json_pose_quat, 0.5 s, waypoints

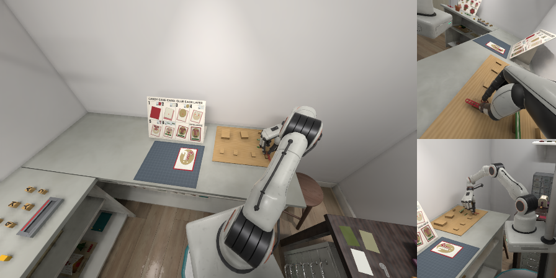R 454 -397 845, -21 7 -97, 33 94 0, 0, tips 21 49 177, 23 78 178, 9 63 95, -14 59 84, -30 58 76. Base. Camera 18 131 1566, 66 -20 -73, -29 -96 0
{"arm": {"position": [0.454, -0.397, 0.845], "rotation": [0.112, -0.168, -0.979, -0.018], "gripper": 0.000, "thumb": [0.021, 0.049, 0.177], "index": [0.023, 0.078, 0.178], "middle": [0.009, 0.063, 0.095], "ring": [-0.014, 0.059, 0.084], "little": [-0.030, 0.058, 0.076]}, "base": [0.000, 0.000, 0.000]}

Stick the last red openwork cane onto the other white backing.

{"arm": {"position": [0.482, -0.314, 0.895], "rotation": [0.113, -0.176, -0.978, -0.019], "thumb": [0.022, 0.055, 0.175], "index": [0.024, 0.073, 0.177], "middle": [0.009, 0.062, 0.095]}}
